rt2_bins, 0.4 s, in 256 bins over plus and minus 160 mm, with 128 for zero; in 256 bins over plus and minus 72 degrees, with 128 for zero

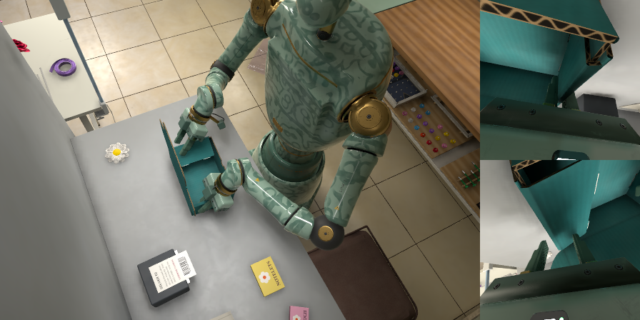R 489 -87 79, 60 11 -79, 14 96 24, 49. L 525 124 38, 58 -7 -81, 15 99 2, 9. Base. Camera 688 478 1117, -30 -36 -88, -85 51 8

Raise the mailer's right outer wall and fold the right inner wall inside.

0 129 135 109 110 131 128 142 128 128 128 128 128 128 245 128 128 128
